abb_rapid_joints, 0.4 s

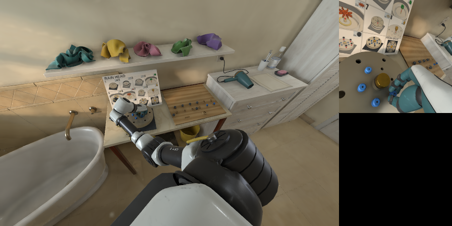R joints 34 -3 63 -39 -91 80, 554 -310 941, 0 0 -100, 14 -99 0, 6, tips 16 35 124, 23 54 125, 7 58 125, -10 43 56, -22 42 51. Torso joints 458. Base. Head -47 48. Camera 46 -60 1558, 46 -49 -74, -73 -68 0
MoveAbsJ [34.4,-2.8,62.5,-39.1,-91.4,80.2], vmax, fine, tool0;
g_MoveTo 6.1;
Set_thumb [16.4,35.3,124.3];
Set_index [23.0,54.5,125.4];
Set_middle [6.5,58.4,124.8];
Set_ring [-9.9,42.7,55.6];
Set_little [-21.8,41.6,50.9];
Set_torso [457.8];
Set_base [0.0,0.0,0.0];
Set_head [-47.0,48.0];

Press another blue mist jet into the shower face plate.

MoveAbsJ [34.2,-2.6,61.5,-38.9,-90.4,81.0], vmax, fine, tool0;
g_MoveTo 0.0;
Set_thumb [18.4,61.5,113.3];
Set_index [20.2,40.5,119.4];
Set_middle [5.4,45.3,117.7];
Set_ring [-10.0,42.9,55.2];
Set_little [-21.1,40.8,51.9];
